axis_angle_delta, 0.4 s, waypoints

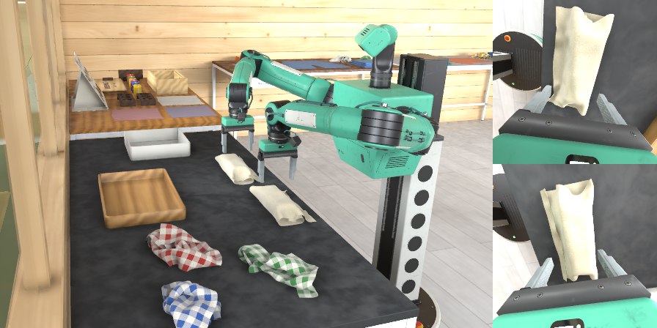R 514 -189 89, 0 -1 -100, 100 0 0, 89. L 492 135 92, 0 -1 -100, 100 -2 0, 92. Base. Camera 1086 1488 649, -32 -89 -33, -94 33 2

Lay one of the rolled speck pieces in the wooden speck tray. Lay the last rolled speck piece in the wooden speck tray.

right position: 1.7 1.2 -1.1; rotation: 0.43 0.78 0.45 0.1; gripper: 9.2
left position: 1.2 3.4 -1.4; rotation: 0.92 -0.37 0.13 0.3
base: 0.0 0.0 0.0
